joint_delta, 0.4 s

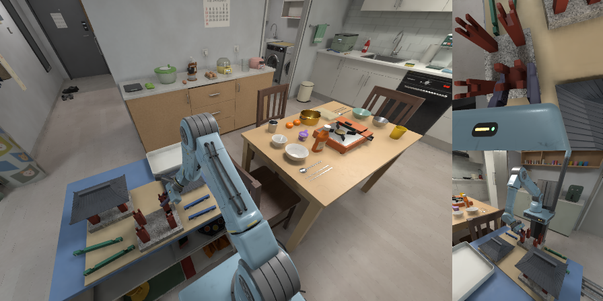R joints 1 55 3 107 62 65 5, 558 171 125, 3 83 -55, 100 -3 0, 27. Torso joints 542. Base. Camera 13 141 809, 66 -39 -65, -51 -86 0

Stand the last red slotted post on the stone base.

R501505500507496497490473 B500500500
